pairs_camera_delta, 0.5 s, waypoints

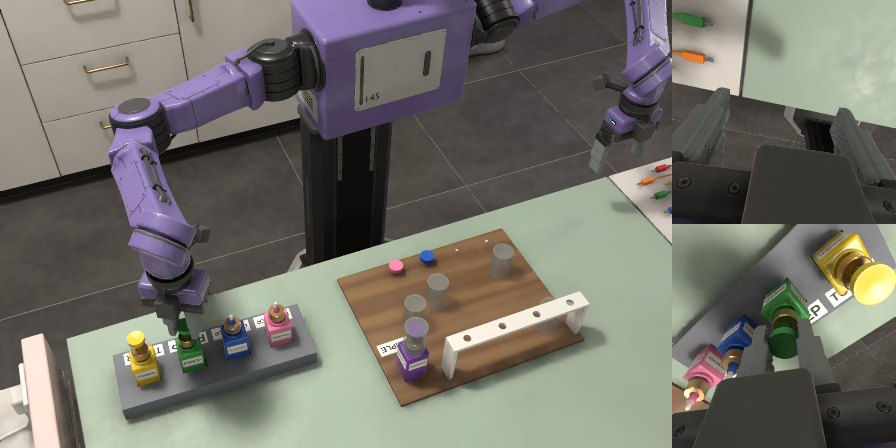R -241 164 1189, 1 69 72, -98 -13 13, 26. L 561 -132 1482, 0 68 73, -91 30 -28, 94. Base. Camera 1971, 0 -68 -73

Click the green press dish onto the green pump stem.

R: position x=+0 y=-3 z=-3 rotation rx=+0.0 ry=-0.1 rz=+0.1 grip=-25 | L: position x=+0 y=+0 z=-1 | base forward=+0 left=+0 turn_left=+0.0
